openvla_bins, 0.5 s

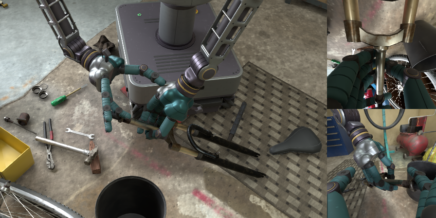R -79 -44 1314, 78 57 -25, -61 63 -47, 171, tips 0 -101 232, 37 164 207, 0 98 235, -37 165 206. L -50 88 1372, -53 67 52, 17 69 -71, 0, tips 0 11 231, 37 -7 233, 0 -12 235, -37 -5 234. Camera 1402, 7 -64 -76

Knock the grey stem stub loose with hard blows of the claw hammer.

130 128 128 129 124 129 255 128 121 128 128 128 128 128 141 126 128 127 128 128 128 128 128 128 128 0 128 128 128 128 129 127 128 128 128 128 128 128
